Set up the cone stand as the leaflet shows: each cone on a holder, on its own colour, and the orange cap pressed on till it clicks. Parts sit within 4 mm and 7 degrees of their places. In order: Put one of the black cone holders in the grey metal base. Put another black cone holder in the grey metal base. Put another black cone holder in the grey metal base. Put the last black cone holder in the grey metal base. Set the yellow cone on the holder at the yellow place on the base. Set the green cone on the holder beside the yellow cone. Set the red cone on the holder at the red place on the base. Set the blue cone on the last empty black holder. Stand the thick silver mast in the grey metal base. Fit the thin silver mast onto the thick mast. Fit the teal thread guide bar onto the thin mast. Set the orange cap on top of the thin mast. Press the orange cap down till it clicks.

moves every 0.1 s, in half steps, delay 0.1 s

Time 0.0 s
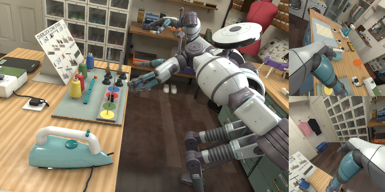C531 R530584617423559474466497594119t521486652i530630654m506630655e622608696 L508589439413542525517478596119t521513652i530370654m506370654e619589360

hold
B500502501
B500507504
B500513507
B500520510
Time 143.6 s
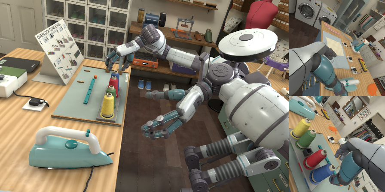C531 R482618514470595511418480447069t521514653i534602655m509603654e553622619 L520589378410542511502478598119t521514652i530370654m506370654e641588317

R500494500
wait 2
Ri500501500m500499500
Rt500495501i498507501m499489497
Rt500486501i494516501m498469482
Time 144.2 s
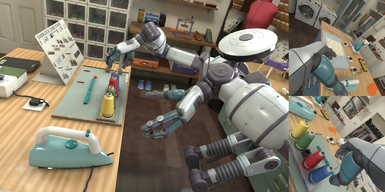C531 R482616514470595511418480447070t521513653i534603655m509604654e553621619 L520589378410542512502478598119t521514652i530370654m506370654e641589317

Rt500479499i492518499m498458460
Rt501480498i491518497m500465446
Rt500487498m501483464
Ri496506498m501495485
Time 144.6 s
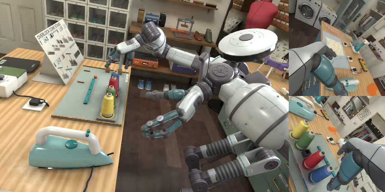C531 R482616514470595511418480447079t521492653i525623655m507559614e553621619 L520589378410542512502478598119t521514652i530370654m506370654e641589317

Rm501499493
hold
hold
hold
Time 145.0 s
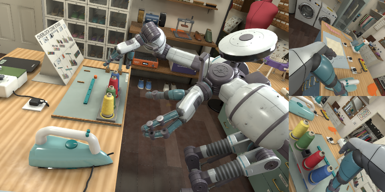C531 R482616514470595511418480447085t521486652i521629653m509554594e553621619 L520589378410542512502478598119t521514652i530370654m506370654e641589317

R500494515500494500500t500507501i500490502
R501486533503486499500t500511501i500487502e525492528
R502476554503476499500t500513501i500486501e542488547
R503470567504470500500t500511500i500489500
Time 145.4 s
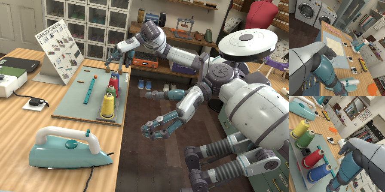C531 R482615517470595510420481443074t521493653i521620654m509554593e555621622 L520590378410542512502478598119t521514652i530370654m506370654e641589317

R501468577504466500500t500511500i500490500
R499470581505464498500t500511500i500490500
R499472581505464498500t500511500i500489500
R501478581505464498500t500511500i500489500
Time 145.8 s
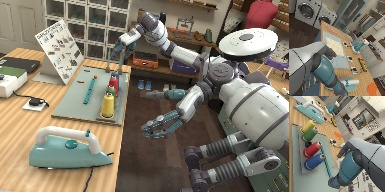C531 R482609532468594506436483425053t521507653i521606655m509554593e565619632 L520589378410542512502478598119t521514652i530370654m506370654e641589317

R502486584505464498500t500511500i500489500
R501494586505464498500t500510500i501489500
R499502585505464498500t500509500i501489500e531500523
R499508585506466496500t500509500i500495500e525500518
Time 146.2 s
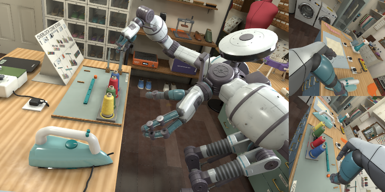C531 R483605549467594501458487410032t521520653i522592655m509554593e574620638 L520589378410542512502478598119t521514652i530370654m506370654e641589317

R500514583508466497500t500504500i500499500e520502513
R501516577507466499500i500496499m500500499e512506508
R498514567505472498500i500499500m499500500e508502506
R498514554505478498500t500503500i500498500
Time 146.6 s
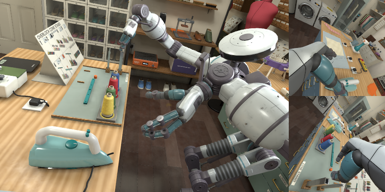C531 R483607566468595497483491402022t521527653i522587654m509554593e579620642 L520589378410542512502478598119t521514652i530370654m506370654e641589317

R499510537505484498500i500499500
R500506524503490497500t501509499i501493499m500500497
Rt500502500i500499500m501500500
Rt500504500i500497500m501500500
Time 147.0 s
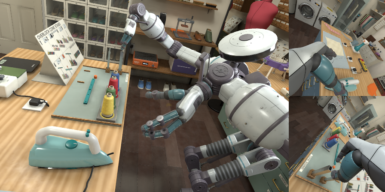C531 R483609575469595495495493400017t522531653i523583654m508554592e580621642 L520589378410542512502478598119t521514652i530370654m506370654e641589317

R500500500502500501500t499498501i499503501m500500502
hold
Rt500498500
R500504500i500501500
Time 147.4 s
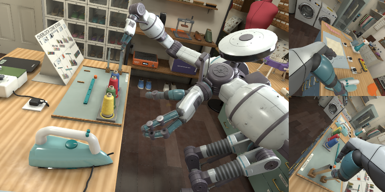C531 R483609575469595496496494400016t521532654i523584655m509554593e579621642 L520589378410542512502478598119t521514652i530370654m506370654e641589317

R500518500
R500532500
R500542500
R500542500t500502500i500498500
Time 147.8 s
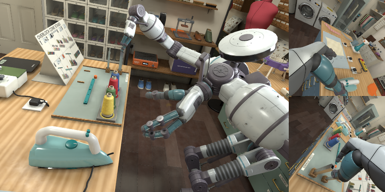C531 R483613575469595496496494400017t521532653i523585655m508554593e581622643 L520589378410542512502478598119t521514652i530370654m506370654e641589317

R500536500t500505500i501494500
R500524500t500505500
R500512500t500505500i501494500
Rt500504500i500495500
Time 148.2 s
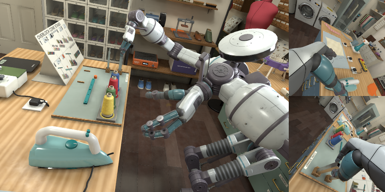C531 R483620575469595496496494400011t522535653i524580655m508554593e583625644 L520589378410542512502478598119t521514652i530370654m506370654e641589317

Rt500504500i500495500
R500500500t499504500i500494500
Rt500503499i501496499
Rt501509497i502490497m500500497
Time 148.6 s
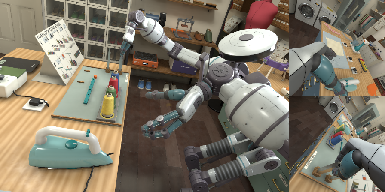C531 R483621575469595496496494400005t521539654i524575656m508554593e583625644 L520589378410542512502478598119t521514652i530370654m506370654e641589317

Rt502516495i503485494m500499496
Rt502518495i503484494
R500496500t502518495i502483494m500500496
R500476500m500500496
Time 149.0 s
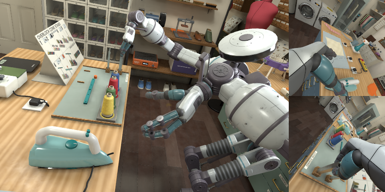C531 R483621575469595496496494400003t521540653i525573655m508553589e583625644 L520589378410542512502478598119t521514652i530370654m506370654e641589317

R501452498m500500496e484478493
R500424485m500500496e470468484
R500408470e455464473
R500408445m500500496e444464464
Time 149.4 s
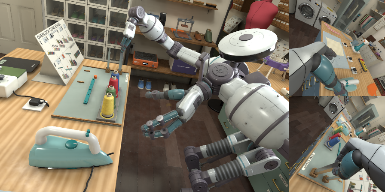C531 R483612574469595496496494400003t521540653i524574655m508554585e580622642 L520589378410542511502478598119t521514652i530370654m506370654e641588317

R500422426e445464462
R500438408m500501497
R498446401500502500500
R498454396
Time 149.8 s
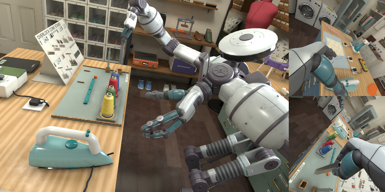C531 R483595560470595496496494400003t521540653i524574655m509554581e568614634 L520590378410542511502478598119t521514652i530370654m506370654e641588317

R499456394m500501499
R502460393e447470446
R500466393499502502500e455468449
R501472391
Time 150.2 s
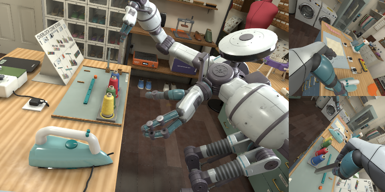C531 R483586538470595496495495400004t521540653i524574655m509555579e555609623 L520590378410542511502478598119t521514652i530370654m506370654e641588317

R501476389
R500484388
R498488387499502502500e460478438
R498494387e461476435
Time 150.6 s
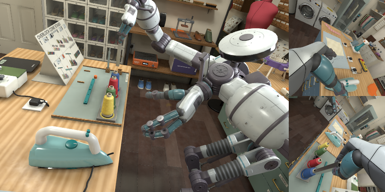C531 R482580514470595497494495400004t521540653i524574655m509556579e545603609 L520589378410542511502478598119t521514652i530370654m506370654e641588317

R500500388e465484436
R501522395
R501550409
R498578440
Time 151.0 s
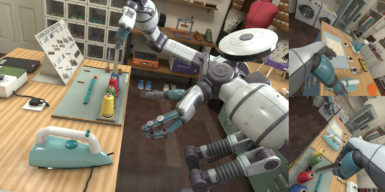C531 R482581491469595497493495400004t521540653i524574655m509556579e537599596 L520589378410542511502478598119t521514652i530370654m506370654e641588317

R500596471
R500592496e509556524
R499578502e511544525
R502554501
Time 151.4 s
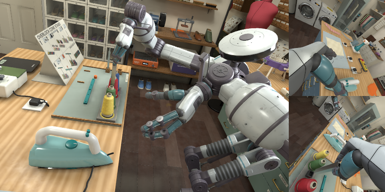C531 R481599482469595497493495400004t521540653i524574655m509556579e536610595 L519590378410543512502478598119t521514652i530370654m506370654e641589317

R501536498
R500514500
hold
Rt504518494
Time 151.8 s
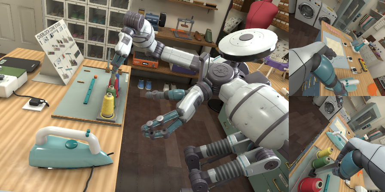C531 R481608482469595497493494400004t521540653i524574655m509556579e537615597 L520589378410542512502478598119t521514652i530370654m506370654e641589317

R500500500
hold
R501504498501500498500
R500508500503500499500
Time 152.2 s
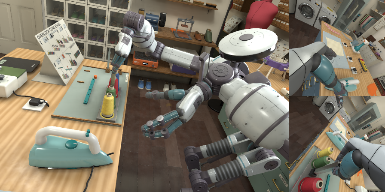C531 R481608482469595497493494400004t522541653i524574655m509556579e537615597 L520589378410542512502478598119t521514652i530370654m506370654e641588317

R500512500
R500512500
R500510500
R500510500t502517495
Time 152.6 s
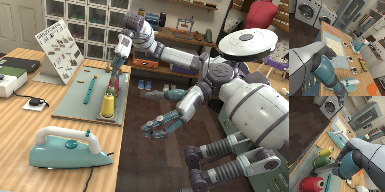C531 R482610482469595498493495400004t522541653i524574655m509556579e537615597 L520589378410542512502478598119t521514652i530370654m506370654e641588317

R500510500
R500512500
R500512500
R500512500
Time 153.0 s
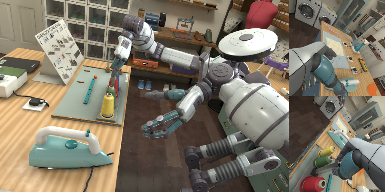C531 R481612482469595498493495400004t522541653i524574655m509556579e537617597 L520589378410542512502478598119t521514652i530370654m506370654e641588317

R500510500
R500510500
R500510500
R500510500
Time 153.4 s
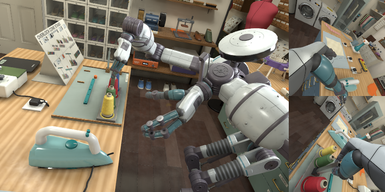C531 R481615482469595498493495400004t522541653i524574655m509556579e538618598 L520589378410542512502478598119t521514652i530370654m506370654e641588317

R500510500
R500510500
hold
hold
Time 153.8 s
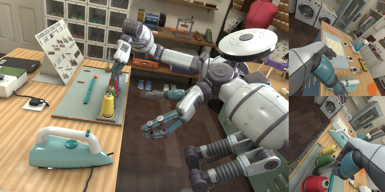C531 R481617482469595498493495400004t522541653i524574655m509556579e538620598 L520589378410542512502478598119t521514652i530370654m506370654e641588317

Rt501513496i502487496
R500502500t501504499i501496499
Rt500499500i500501500
hold
Rt500499500
Ri500501500
Rt500497500i499503500
Rt500496500i499504500
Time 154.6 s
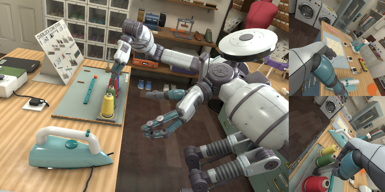C531 R481617482469595498493495400007t522538653i524576655m509556579e538620598 L520589378410542512502478598119t521514652i530370654m506370654e641588317

Rm500500501
Rt500499500i500502500m500501504
R500496500m500500506
R500480500t500499500i500502500m500496507
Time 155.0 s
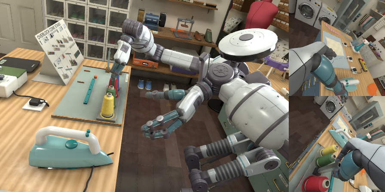C531 R481617482469595498493495400013t521535653i523580655m509556580e538620598 L520589378410542512502478598119t521514652i530370654m506370654e641588317

R500458504m500499508
R497436523m500500506e500460504
R491426544m500502504
R484444574m500500503
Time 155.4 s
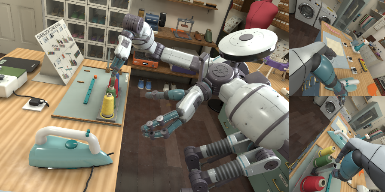C531 R481609484469595498493495400013t521534653i523582655m509554590e538615598 L520590378410542512502478598119t521514652i530370654m506370654e641588317

R480472594498500499500t500501500i500499500
R477496606
R476504608e539512559
R477508606500500500500e540508557
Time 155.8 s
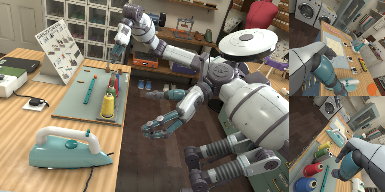C531 R478602502469595497493494400013t521535653i523582655m509554593e543614607 L520589378410542512502478598119t521514652i530370654m506370654e641589317

R478506604499500502500e540510553
R478508604e538512548
R477508606500500500500e539508546
R479508607
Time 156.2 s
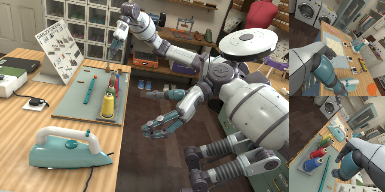C531 R473603524468595496494493400012t521535653i523581655m509554593e552616618 L520589378410542512502478598119t521514652i530370654m506370654e641589317

R477508606500500500500
R478506604
R478506604500500500500
R479506602500498500500e529496528
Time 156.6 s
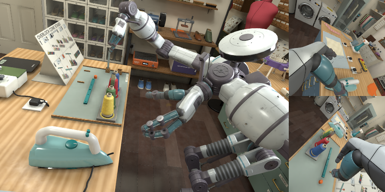C531 R469605547468595495494493400012t521535653i523581655m509554593e559618626 L520589378410542512502478598119t521514652i530370654m506370654e641589317

R479508600
R483506587500500500500
R484504570
R490504548500500500500
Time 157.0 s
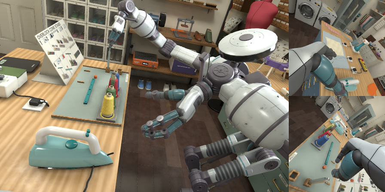C531 R465606568468595494495491400012t521535653i523581655m509554593e564618631 L520589378410542512502478598119t521514652i530370654m506370654e641589317

R493502530
R496500514
hold
R500500500
